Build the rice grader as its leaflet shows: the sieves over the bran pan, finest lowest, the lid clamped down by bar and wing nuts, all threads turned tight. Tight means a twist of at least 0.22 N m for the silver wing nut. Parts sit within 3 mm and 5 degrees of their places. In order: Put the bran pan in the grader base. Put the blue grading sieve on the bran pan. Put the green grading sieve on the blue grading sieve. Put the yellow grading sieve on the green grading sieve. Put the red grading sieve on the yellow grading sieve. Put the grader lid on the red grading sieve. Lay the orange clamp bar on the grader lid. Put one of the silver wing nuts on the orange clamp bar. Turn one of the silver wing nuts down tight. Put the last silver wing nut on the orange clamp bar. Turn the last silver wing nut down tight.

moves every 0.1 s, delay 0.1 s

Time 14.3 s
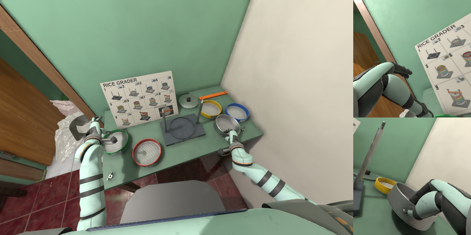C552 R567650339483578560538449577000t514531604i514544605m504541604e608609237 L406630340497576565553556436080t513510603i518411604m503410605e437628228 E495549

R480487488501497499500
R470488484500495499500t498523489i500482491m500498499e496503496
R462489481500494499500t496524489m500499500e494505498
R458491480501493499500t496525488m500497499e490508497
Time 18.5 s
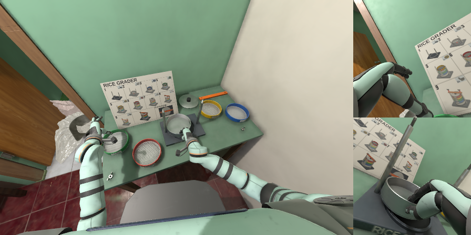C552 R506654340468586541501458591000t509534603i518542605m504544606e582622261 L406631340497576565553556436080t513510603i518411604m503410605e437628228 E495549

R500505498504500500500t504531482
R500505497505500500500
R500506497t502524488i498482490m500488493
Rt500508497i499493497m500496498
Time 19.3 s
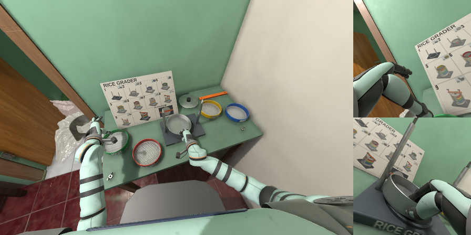C552 R506657340468584545501453588001t509532603i518546606m504546607e581623259 L406631340497576565553556436080t513510603i518411604m503410605e437628228 E495549

Rt501494500i500505500m500507499
Rt503488501i500512500m500511500
Rt503490501i500512500m500509500
Rt503495501i500507500m500505500
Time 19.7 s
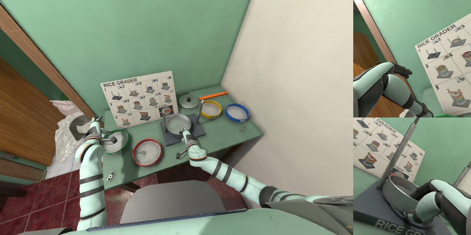C552 R506658340468583545500452588017t510524604i518553605m504554606e581623259 L406631341497576565553556436080t513510603i518411604m503410605e437628228 E495549

hold
hold
Ri500499500
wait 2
R500497499501497501500e507496506
R500497500501493503500
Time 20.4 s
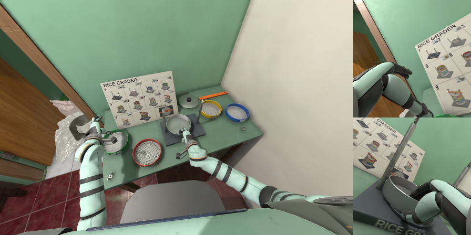C552 R506658340468583545500452588023t512522604i518556605m504557605e581623259 L406631340497576565553556436080t513510603i518411604m503410605e437628228 E495549

R501497500501492504500
R501496500502492504500
R501496500502492505500
R501497500501492504500
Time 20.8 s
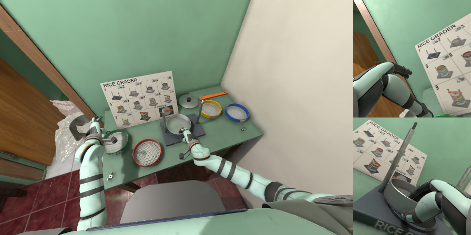C552 R505657340459580543493450586023t512522604i518556605m504557605e586620262 L406631340497576565553556436080t513510603i518411604m503410605e437628228 E495549

R500498500501495502500
R500498500
hold
Rt500503500i500498500m499497500
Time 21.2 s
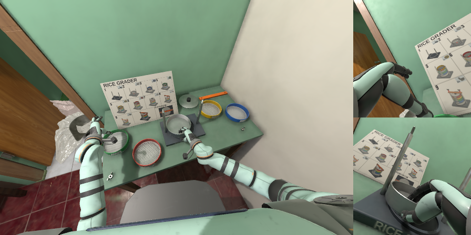C552 R506656341453578541489449585023t512522604i518556605m504557605e589619263 L406631340497576565553556436080t513510603i518411604m503410605e437628228 E495549

Rt500505500i500496500m499495500
Ri500495500m500495500
Rt500505500i500495500m500494500
Rt500504500i500495500m500494500
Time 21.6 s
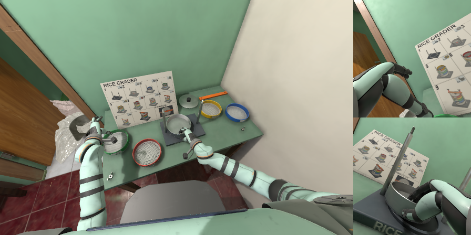C552 R506656341453578541489449585014t513526604i518552605m503552606e589619263 L406631341497576565553556436080t513510603i518411604m503410605e437628228 E495549

Rt500504500i500495500m500494500
Ri500495500m500494500
Rt500499500i500495500m500494500
Ri500495500
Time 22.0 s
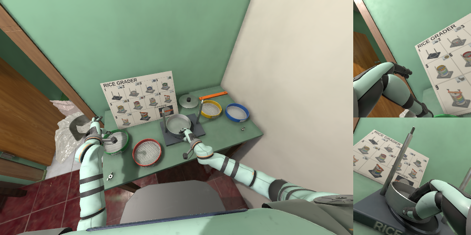C552 R506656341453578541489449585005t513529605i518547606m503545606e589619263 L406631341497576565553556436080t513510603i518411604m503410605e437628228 E495549

Rt501507498i499496498m500498498
Rt502519494i499490495m501496497
Rt503529487i498484491m501493495
Rt503529485i499482490m501491494
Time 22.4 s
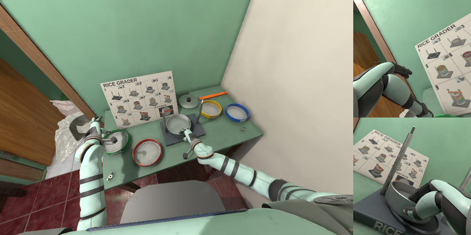C552 R506656341453578541489449585000t513531604i518545605m504543605e589619263 L406631340497576565553556436080t513510603i518411604m503410605e437628228 E495549

R500494499t503528486i498481490m500490494
R501490499t503526486
R504488499t503526487
R506488498m497490494
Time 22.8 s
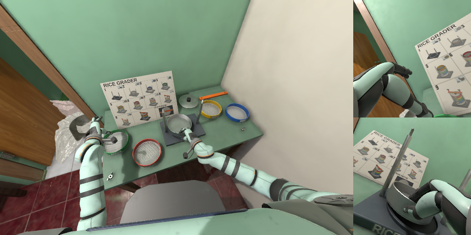C552 R506654340453578540489449585000t514533604i517545605m507542604e590618264 L406631340497576565553556436080t513510603i518411604m503410605e437628228 E495549

R507490498
R509492498
R508494499
R506496499
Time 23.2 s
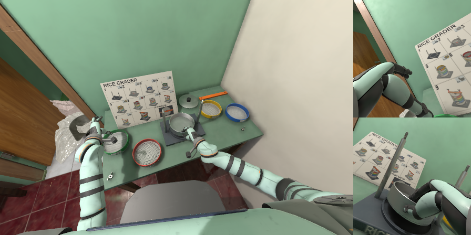C552 R509651340453578540489449585000t514533604i517545605m507542604e594616264 L406631340497576565553556436080t513510603i518411604m503410605e437628228 E495549

R504497499
hold
hold
hold
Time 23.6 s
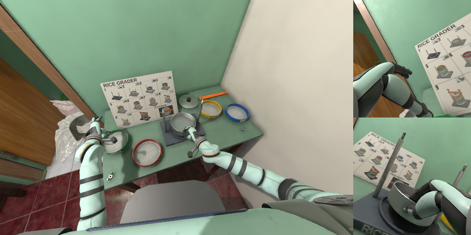C552 R511651340453578540489449585000t515533604i517545605m507542604e595616263 L406631340497576565553556436080t513510603i518411604m503410605e437628228 E495549

hold
R498500498501500499500
R497502497500500498500e499499505
R496502497500500497500e500498507
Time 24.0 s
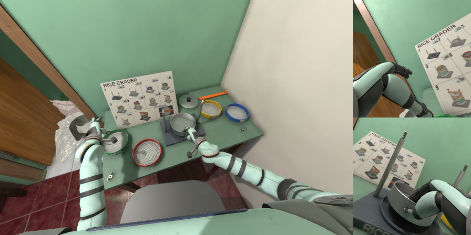C552 R510652340454579540488449585000t515533604i517545605m507542604e595616263 L406631340497576565553556436080t513510603i518411604m503410605e437628228 E495549

R497502497500499496500e498500505
R498502498
R499502499t501527486m498490494
R500502499
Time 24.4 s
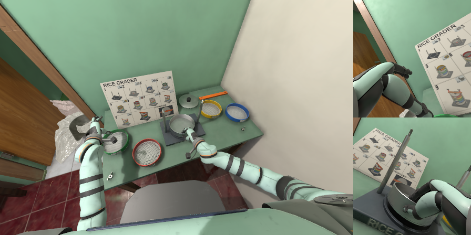C552 R509653339457581539485451586000t515533604i517545605m507542604e594616265 L406631340497576565553556436080t513510603i518411604m503410605e437628228 E495549

R500502499
R500501500m502494497
R500500501
R500498501
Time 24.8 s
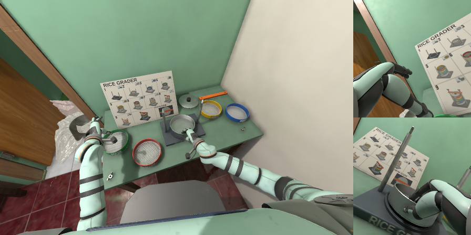C552 R509655340457581539486451586000t514533604i517545605m503541604e593616265 L406631340497576565553556436080t513510603i518411604m503410605e437628228 E495549

R500498501t501526486m500492495
R500500500
R500502498502500500500
R501503497504501500500m502494497
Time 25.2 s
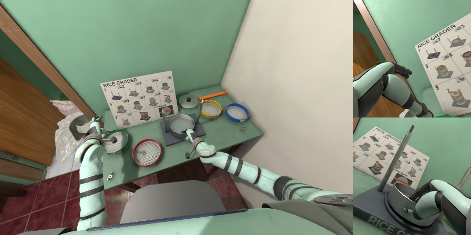C552 R509656340457581540485450586000t514533604i517545605m502541604e593616265 L406631340497576565553556436080t513510603i518411604m503410605e437628228 E495549

R501503497504501500500
R500503497503500500500
R500503497503500500500t500526487m501493496
hold
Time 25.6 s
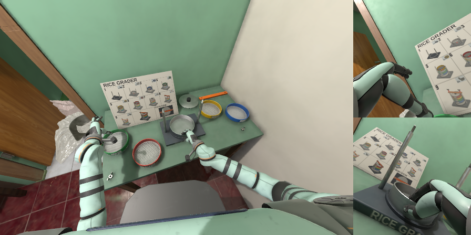C552 R509658340457579543486447583000t514533603i517545605m503542605e591618262 L406631340497576565553556436080t513510603i518411604m503410605e437628228 E495549

R500499499
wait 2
Rt499514495i500490496m501496498
Rt500499500i500499500m500499500
Ri500501500m500501500
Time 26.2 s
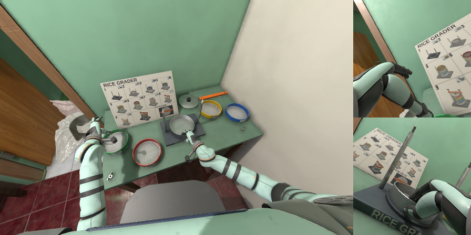C552 R509658340457579544486446583000t514532604i518546605m503542605e590619260 L406631340497576565553556436080t513510603i518411604m503410605e437628228 E495549

Rt500499500i499501500m500502500
Rt499499499i500501499m500502499
Rt499498499i500502499m500503499
Rt499491500i500509499m500511500
Rt499488501i500511500m500512501
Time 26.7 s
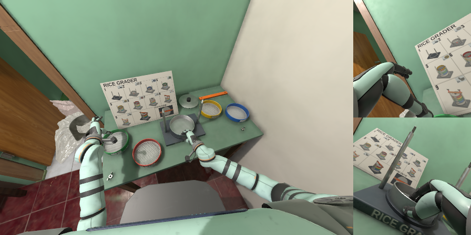C552 R509658340457579544486446583004t514530603i517548605m503545605e590619260 L406631340497576565553556436080t513510603i518411604m503410605e437628228 E495549

Rt499492501i500507501
Rt500497500m501504500
Rt500501500
hold
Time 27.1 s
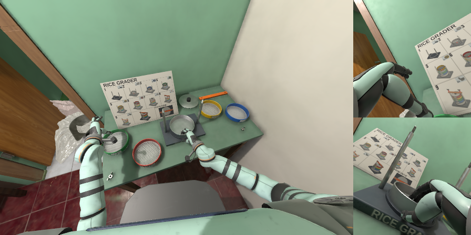C552 R509658340457578545486445583023t513521604i517557606m503556605e590619260 L406631340497576565553556436080t513510603i518411604m503410605e437628228 E495549

hold
R500491499t500498500i500501499m500503500
R502482500
R509475502499502500500i500501500m500502500
R518473504499504500500e518488506
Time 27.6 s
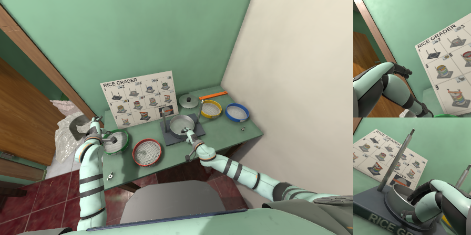C552 R510654340457579544487446583025t513520604i517558605m503558605e594617262 L406631340497576565553556436080t513510603i518411604m503410605e437628228 E495549

R531481508498508500500e520487501
R542491512498511500500e519489494
R546498514498512500500e515492490
R546502515499513500500e511495490
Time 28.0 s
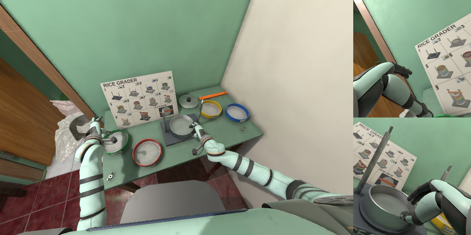C552 R523647344462580547496448585026t513520604i517558605m503559605e600613261 L406631340497576565553556436080t513510603i518411604m503410605e437628228 E495549

R546503516499514500500e507497491
R545504517499515500500e504499493
R544503519500516500500e501500495
R544502520501516500500e498502497
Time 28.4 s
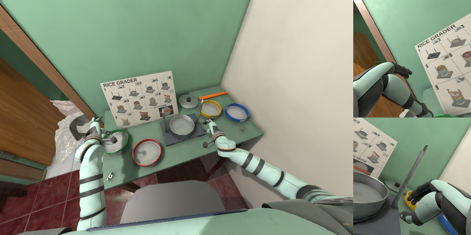C552 R543649351472581551513450586026t513520604i517558605m503559605e604611258 L406630340497576565553556436080t513510603i518411604m503410605e437628228 E495549

R544501520501516499500e496503499
R543500520502517499500e495504501
R543498521503517500500e494504504
R542497522503516500500e493503507
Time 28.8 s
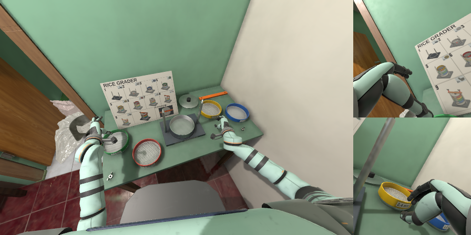C552 R563650361485580558534449579026t513520604i517558605m503559605e603611257 L406631340497576565553556436080t513510603i518411604m503410605e437628228 E495549

R542497522503515500500e493503509
R542497522503514500500e493502511
R538500520503513500500e492502513
R533503517503511500500e492502514
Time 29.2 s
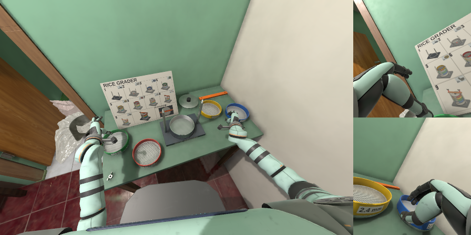C552 R583649371498577563551446567026t513520604i517558605m503559605e601612261 L406631340497576565553556436080t513510603i518411604m503410605e437628228 E495549

R523507512502507499500
R512509507501504499500
R504505502501502500500
hold
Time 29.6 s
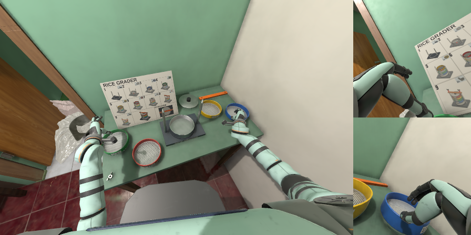C552 R594653377505576565558444560026t513520604i517558605m503559605e598613266 L406630340497576565553556436080t513510603i518411604m503410605e437628228 E495549

hold
hold
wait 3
R499498499
hold
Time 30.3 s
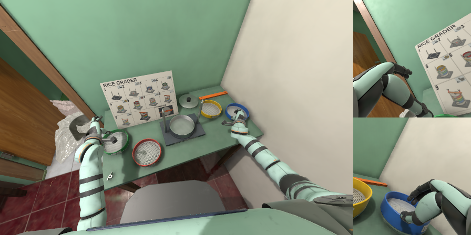C552 R594653377506575566558444559026t513520604i517558605m503559605e598613266 L406630340497576565553556436080t513510603i518411604m503410605e437628228 E495549

hold
R500505500
R500511500
R499515499499501500500
R499517498
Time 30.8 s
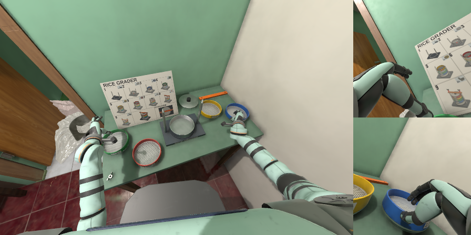C552 R594657377506575565558444559026t513520604i517558605m503559605e596614267 L406630340497576565553556436080t513510603i518411604m503410605e437628228 E495549

R500514498
R500509499
R500504499
hold
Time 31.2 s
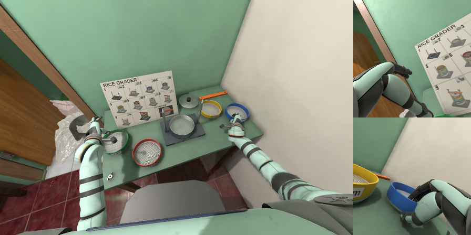C552 R594663377506576565558445559026t513520604i517558605m503559605e593615268 L406630340497576565553556436080t513510603i518411604m503410605e437628228 E495549

hold
Rt500502500i500497500m500498500
Rt500504500i500494500m500495500
hold
Rt500504500i500494500m500495500
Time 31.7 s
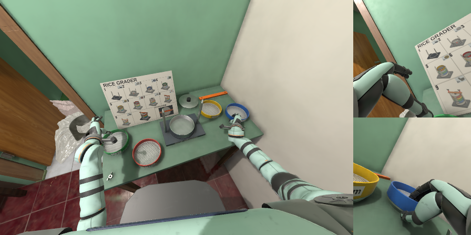C552 R594663377506576565559445559021t513522604i517555606m503556605e593615268 L406630340497576565553556436080t513510603i518411604m503410605e437628228 E495549

Rt500503500i500494500m500495500
Rt500503500i500494500m500495500
Rt500503500i500494499m500495500
Rt500503500i500494500m500495500
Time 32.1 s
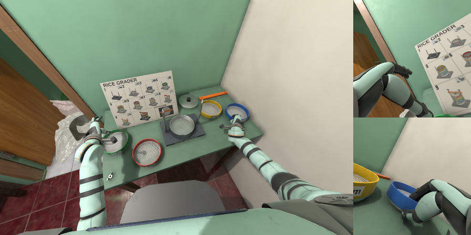C552 R594663377506576565559445559011t513525604i517548606m503550605e593615268 L406630340497576565553556436080t513510603i518411604m503410605e437628228 E495549

Rt500504500i500495500m500495500
Rt499504500i500500499m500495500
Rt499500500i500496499m500499500
Rt500506498i500491497m500499499
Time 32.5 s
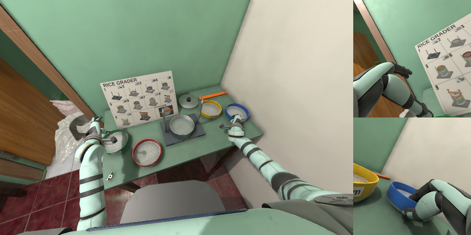C552 R594663377506576565559445559006t513527605i517546606m503544605e593615268 L406630340497576565553556436080t513510603i518411604m503410605e437628228 E495549

Rt501511496i499489496m500498498
Rt501515495i499486495m500497498
R499497499
R500492499t501515495m500498499
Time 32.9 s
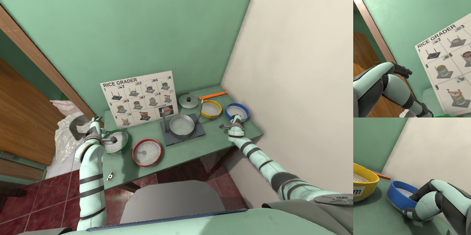C552 R594663377506576565559445559002t513528604i518543606m503542603e593615268 L406630340497576565553556436080t513510603i518411604m503410605e437628228 E495549

R500486500
R500477499t501516495e510494497
R500471498e513493496
R499474499
